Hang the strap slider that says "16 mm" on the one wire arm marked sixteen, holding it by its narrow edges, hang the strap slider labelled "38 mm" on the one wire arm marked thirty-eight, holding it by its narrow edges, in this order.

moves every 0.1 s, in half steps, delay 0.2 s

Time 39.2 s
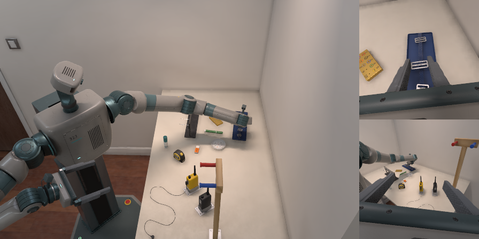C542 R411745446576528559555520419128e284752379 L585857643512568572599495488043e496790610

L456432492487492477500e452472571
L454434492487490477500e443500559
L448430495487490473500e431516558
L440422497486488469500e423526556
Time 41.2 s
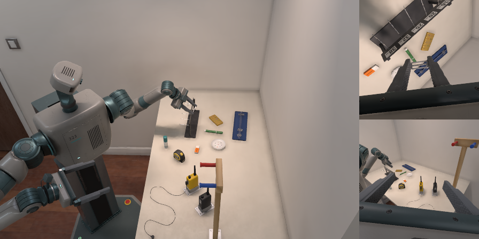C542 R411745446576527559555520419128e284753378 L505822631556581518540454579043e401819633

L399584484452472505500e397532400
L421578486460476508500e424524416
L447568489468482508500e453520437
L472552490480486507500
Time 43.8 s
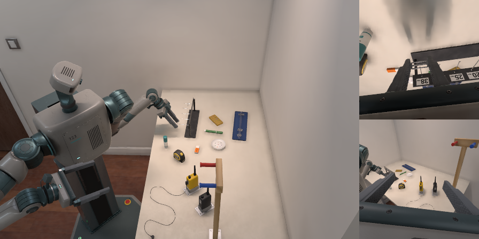C542 R411745446576527558555520419128e284753378 L480847625552585492515500599043e376831606

L512506501
L510506501
L510506501
L510506499
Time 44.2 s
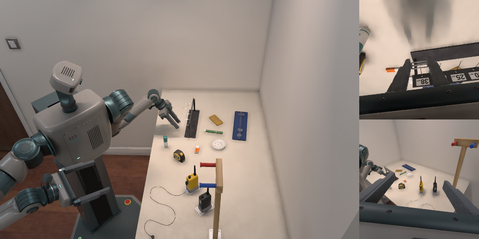C542 R411745446576527558555520419128e284753378 L482848625552585492515500599043e377832606

L512504499
L512502499
L514500501
L512500501
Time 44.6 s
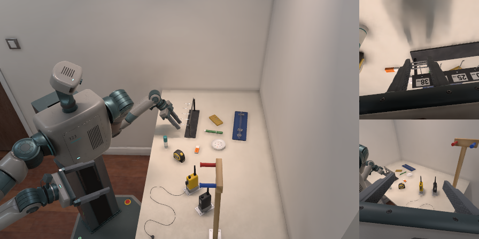C542 R411745446576527558555520419128e284753378 L484849625552585492515500599043e379833606

L514500501
L514500499
L514500499
L514498499
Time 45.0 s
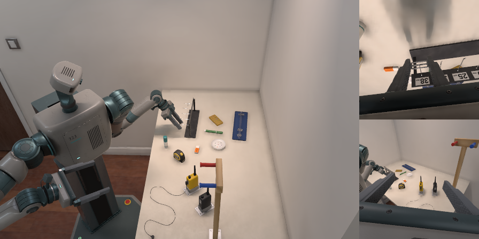C542 R411745446576527558555520419128e284753378 L486849624552585492515500599043e381833607

L514500499
L514500501
L510502501500500500513
hold
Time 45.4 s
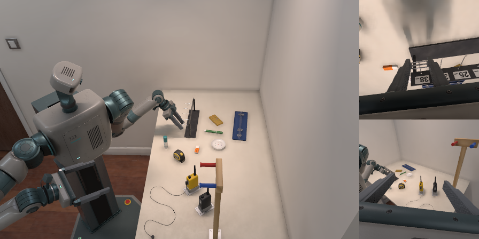C542 R411745446576527558555520419128e284753378 L489849624552585492515500599043e383833608

hold
hold
hold
hold
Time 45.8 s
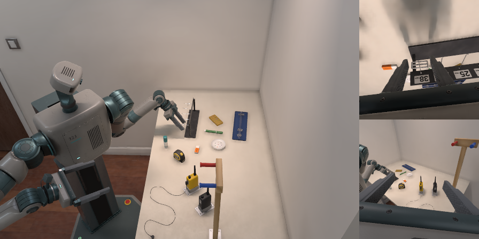C542 R411745446576527558555520419128e284753378 L490849624552585492515500599056e385834608

hold
hold
hold
hold
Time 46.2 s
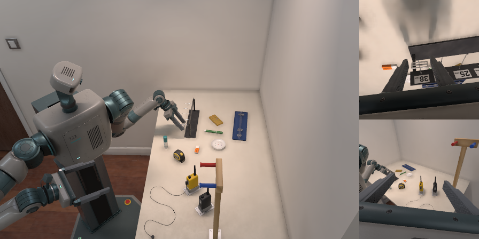C542 R411745446576527558555520419128e284753378 L490849624552585492515500599056e385834608

hold
L496492502
L490484503
L482468505e492494508
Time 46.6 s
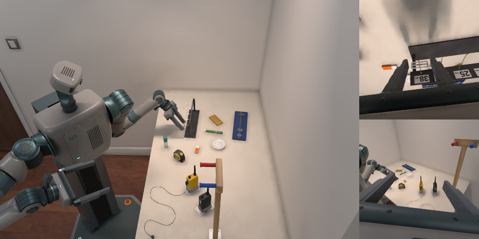C542 R411745446576527558555520419128e284753378 L490849624552585492515500599056e385834608

L470454506500500498540e485488511
L458440506500500496540
L445430509498500492540
L437430511499500490532
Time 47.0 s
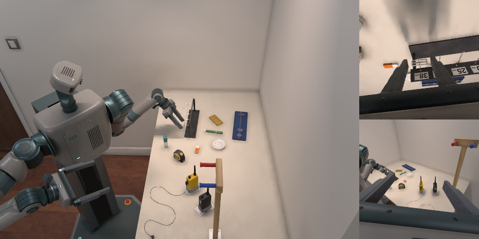C542 R411745446576527558555520419128e284753378 L488845624553585492515500599073e383832609

L437436511497500488500
L449450509499500488500
L464466506499500490500e463492484
L482482505
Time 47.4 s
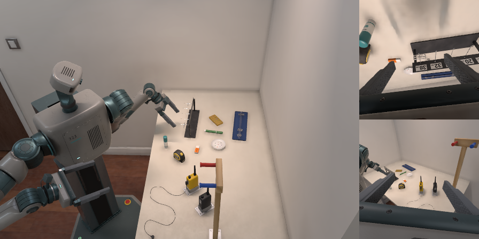C542 R411745446576527558555520419128e284753378 L479835625556582492514500599128e374828611

hold
hold
hold
hold
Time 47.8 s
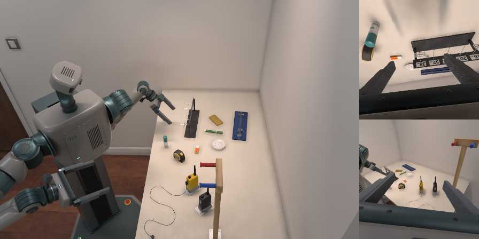C542 R411745446576527558555520419128e284753378 L473829626561579492514499599128e370827609

hold
hold
hold
hold
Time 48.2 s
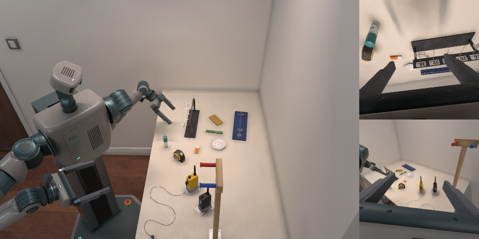C542 R411745446576527558555520419128e284753378 L473829626561579492514499599128e370827609

hold
hold
hold
hold
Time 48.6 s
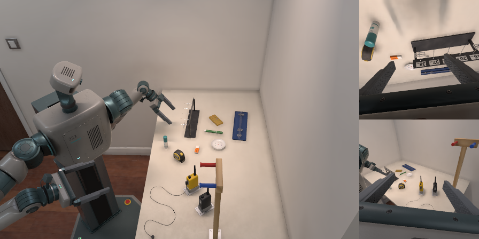C542 R411745446576527558555520419128e284753378 L473829626561579492514499599128e370827609

done
